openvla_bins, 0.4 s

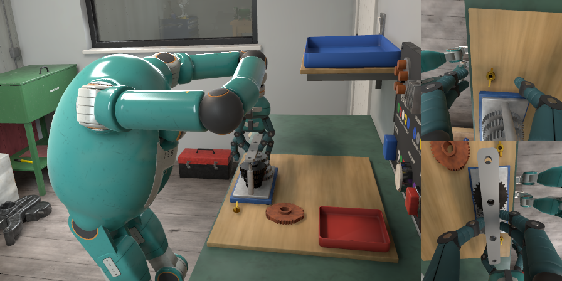R 124 15 1205, 4 94 35, -97 -4 23, 19, tips 0 -18 144, 12 18 146, -12 18 146. L 136 50 1388, 4 94 34, 97 5 -23, 81, tips 0 49 145, 12 -49 147, -12 -49 147. Base. Camera 573, -6 -94 -34

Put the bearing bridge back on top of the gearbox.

129 136 130 128 128 128 9 128 128 128 128 128 128 128 128 128 128 129 128 128 128 128 86 128 116 116 128 142 115 128 142 115 128 128 128
